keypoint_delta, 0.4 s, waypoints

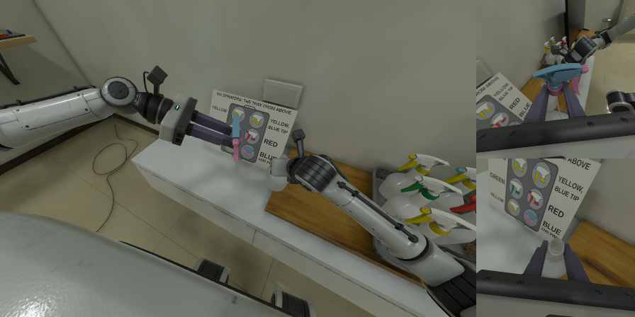R 159 445 378, 1 70 71, 100 0 -1, 36. L -9 274 315, 90 43 -3, -4 0 -100, 32. Base. Camera 999, 0 74 67, 100 0 0

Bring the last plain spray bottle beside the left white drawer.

R430517451483500491470500505 L500500500501500532499500468 B500500500
